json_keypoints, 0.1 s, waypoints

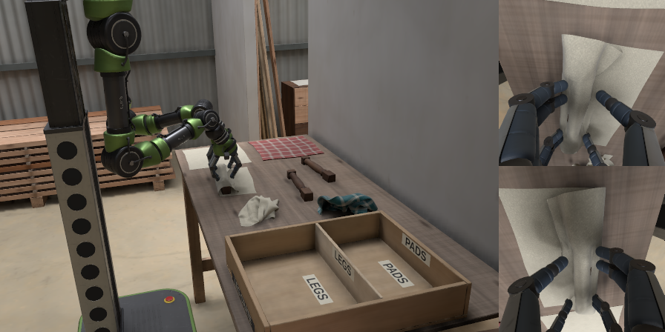R 408 -49 46, -6 11 -99, -100 4 6, 41, tips 0 -29 145, 12 28 146, -12 28 146. L 422 65 45, -6 -10 -99, 100 -5 -5, 41, tips 0 30 145, 12 -29 147, -12 -29 146. Base. Camera 113 -1650 685, 22 91 -35, 97 -25 -4
{"right": {"points": [415.0, -61.4, 165.2, 438.6, -49.8, 44.2, 378.1, -47.6, 47.8], "thumb": [0.0, -29.3, 144.9], "index": [11.5, 28.4, 146.3], "middle": [-11.5, 28.5, 146.4]}, "left": {"points": [428.7, 76.8, 164.0, 452.5, 63.6, 43.1, 391.4, 66.4, 46.3], "thumb": [0.0, 29.6, 145.1], "index": [11.5, -28.7, 146.6], "middle": [-11.5, -28.8, 146.4]}, "base": [0.0, 0.0, 0.000]}

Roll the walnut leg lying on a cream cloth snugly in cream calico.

{"right": {"points": [420.0, -62.7, 159.3, 436.1, -52.1, 36.7, 373.9, -47.0, 45.2], "thumb": [0.0, -30.9, 145.6], "index": [11.5, 28.9, 146.5], "middle": [-11.5, 29.0, 146.5]}, "left": {"points": [434.6, 74.9, 158.0, 450.0, 61.1, 35.6, 387.4, 67.6, 43.4], "thumb": [0.0, 30.2, 145.2], "index": [11.5, -29.2, 146.7], "middle": [-11.5, -29.3, 146.5]}}
